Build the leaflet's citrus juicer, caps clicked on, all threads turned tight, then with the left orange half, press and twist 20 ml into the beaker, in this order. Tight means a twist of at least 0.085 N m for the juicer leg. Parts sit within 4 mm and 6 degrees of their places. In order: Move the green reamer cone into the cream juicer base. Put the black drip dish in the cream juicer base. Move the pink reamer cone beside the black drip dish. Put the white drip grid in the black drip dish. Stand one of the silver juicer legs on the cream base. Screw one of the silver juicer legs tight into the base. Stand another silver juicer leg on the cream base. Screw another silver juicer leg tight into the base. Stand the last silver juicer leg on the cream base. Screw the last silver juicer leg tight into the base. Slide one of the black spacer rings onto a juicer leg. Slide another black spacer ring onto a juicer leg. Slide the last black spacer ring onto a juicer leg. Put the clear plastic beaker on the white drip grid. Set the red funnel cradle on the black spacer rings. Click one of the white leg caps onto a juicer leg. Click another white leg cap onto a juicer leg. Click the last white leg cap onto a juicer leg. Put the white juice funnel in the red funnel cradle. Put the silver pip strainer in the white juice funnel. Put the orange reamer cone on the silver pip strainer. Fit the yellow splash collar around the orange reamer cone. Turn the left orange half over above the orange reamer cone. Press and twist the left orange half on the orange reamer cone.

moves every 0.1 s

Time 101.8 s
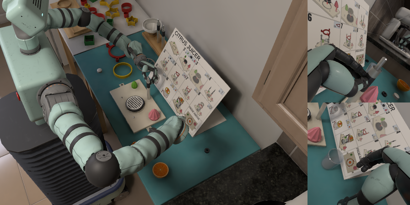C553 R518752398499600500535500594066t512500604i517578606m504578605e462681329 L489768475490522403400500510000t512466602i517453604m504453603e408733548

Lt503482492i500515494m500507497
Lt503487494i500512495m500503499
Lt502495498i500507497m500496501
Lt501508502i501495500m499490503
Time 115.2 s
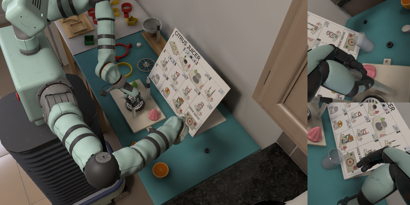C553 R518752398499600500535500594066t512500604i517578606m504578605e462681329 L472766443500600501402500520009t513472604i518450605m504451604e441678507

hold
hold
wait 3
L498498501
L497498501
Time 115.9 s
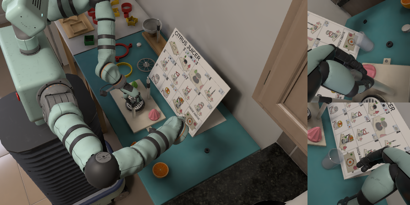C553 R518752398499600500535500594066t512500604i517578606m504578605e462681329 L472766443500600501402500519009t513472604i518450605m504451604e441678507

hold
hold
hold
L498500502
L498502503499500499500
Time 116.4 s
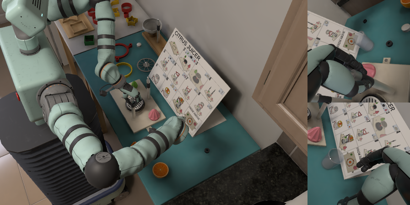C553 R518752397499600500535500594066t512500604i517578606m504578605e462681329 L472766443500600500402500519009t513472604i518450605m504451604e441678507

L498501503
hold
hold
L499499501500520500500t500487496i499509497m500504499
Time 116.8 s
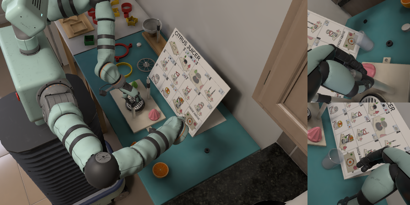C553 R518752397499600500535500594066t512500604i517578606m504578605e462681329 L472767443500600500403500523009t513472604i518450605m504451604e441679508

L499499501500540500500t501482494i499512496m500506498e494498522
L498499502500547500500t501481493i499512495
L498499502500545500500t501486495i500509497m500504498
L499499501500529500500t500496499i500503499m500502499
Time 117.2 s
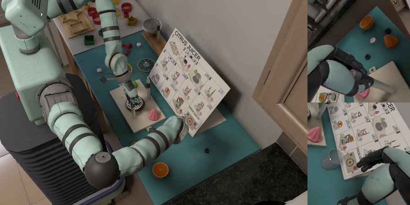C553 R518752398499600500535500594066t512500604i517578606m504578605e462682329 L471767444500600500436500577008t514471604i518450605m503451604e438675514

L499499500500509500500t500502500i499500500m501500500
L499500500500486500500t499502500i499499500m500498500e502512507
L499500501499467500500t499502500i500498500m500497500
L499499501499460500500t500502500i500497500m500497500e505519499
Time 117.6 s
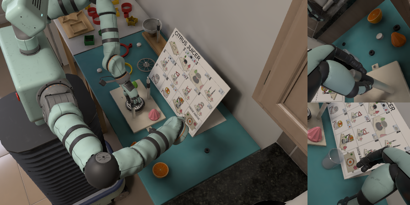C553 R518752398499600500535500594066t512500604i517578606m504578605e462681329 L472767444500600500417500556014t513474604i518448606m503449604e439678516

L499498500500458500500t499500500i500501500m500501501
L499498499501458499500t500489497i499508498m500502500
L499498499501458499500t502478492i499516494m501506498e506498465
L499498499500458499500t504470486i499521491m501508496
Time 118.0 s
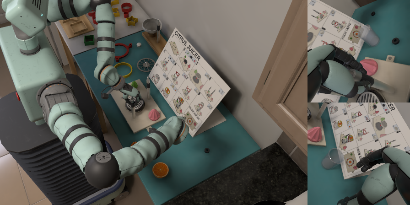C553 R518752397499600500535500594066t512500604i517578606m504578605e462682329 L472767444499600500400499497009t512472604i517450605m504451604e441680506

L499498500500461499500t505472487i499519491
L499498501501475499500t505474488i499518492
L499498500501495500500t505476489i498516493
L500498500500522500500t506479491i495512495m500505498
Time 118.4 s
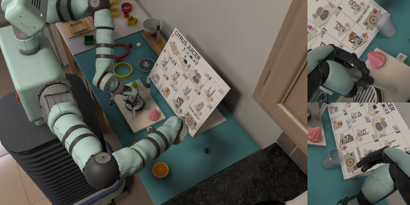C553 R518752397499600500535500594066t512500604i517578606m504578605e462682329 L472767444500600500403500474005t509470603i522453604m504451604e442679496

L500498500500544500500t508483493i494509496m500504498e498507540
L499498500500553499500t509485495i495508497m500503499
L499498501500555499500t508487496i497508497m500502499e492502540
L499498501500555500500t507489497i498508497m500501500
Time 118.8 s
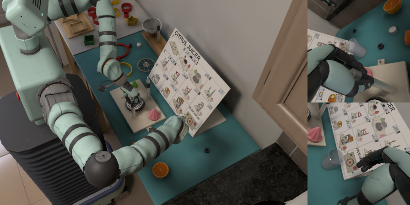C553 R518752398499600500535500594066t512500604i517578606m504578605e462681329 L472767444500600501413500550008t514471604i518449606m503452604e440681514

L498499500500552500500t503492498i499507498
L498498500499534500500t499497499i500503499m500499500
L498498499499511500500t497500500i501501500
L498499499499486500500t497501500i501500500m500498500e501511505
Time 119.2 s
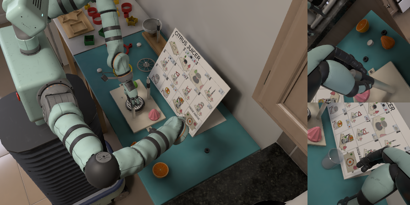C553 R518752397499600500535500594066t512500604i517578606m504578605e462681329 L472767444500600500436500577011t513473605i518449606m503451604e438675515

L498499500499467500500t498501499i500498500m500498500
L499498501500459500500t500502499i500497500m500497500
L500498500500458500500t501500500i499502499m500498501e507511484
L500498499500458499500t502489498i499510497m500502500
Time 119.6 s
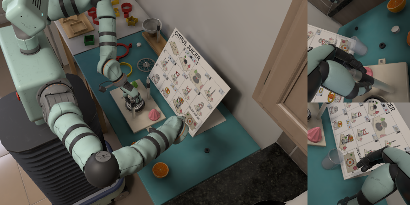C553 R518752398499600500535500594066t512500604i517578606m504578605e462681329 L472767444499600500404499528014t513474604i518448605m503448605e440682514

L499498499500458499500t503478492i499517494m500506498e507498465
L499498500501458499500t504470486i499521491m501510496
L499498501501461499500m501507497
L499498501501475499500t506473487i499519491
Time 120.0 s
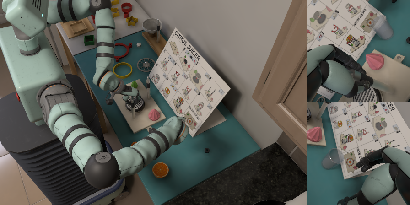C553 R518752397499600500535500594066t512500604i517578606m504578605e462681329 L472767443500600500404500471008t511471604i515450605m504450604e442681499

L499498501501495499500t505475488i501518492m500506497
L499498502500522500500t505477490i501516493m500505498
L499498502500544500500t504480492i500515494m500504498e497509542
L499498502500553500500t503482493i500513495m501503499
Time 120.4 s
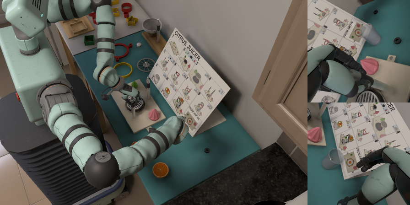C553 R518752398499600500535500594066t512500604i517578606m504578605e462681329 L472767443500600500401500511008t513471604i516450605m503451604e442682506

L499498501500555500500t502484494i501512495m501502499e491502541
L498499501500556500500t501485495i500511496m500501500
L498499500499552500500t501489497i499508498e494477504
L499498500498533500500t500496499i499503499m500501500
